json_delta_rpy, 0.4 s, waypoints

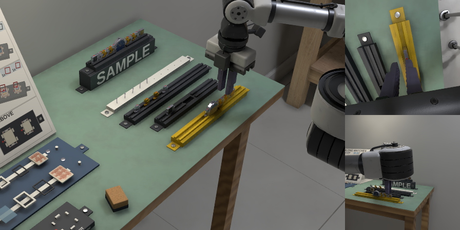R 539 -249 869, 0 -1 -100, -97 24 -1, 12. Camera 227 855 1688, 29 -72 -63, -90 -42 7

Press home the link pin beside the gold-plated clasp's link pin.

{"arm": {"position": {"x": 0.7, "y": 0.8, "z": 5.9}, "rotation": {"roll": 0.2, "pitch": 0.0, "yaw": -0.1}}}
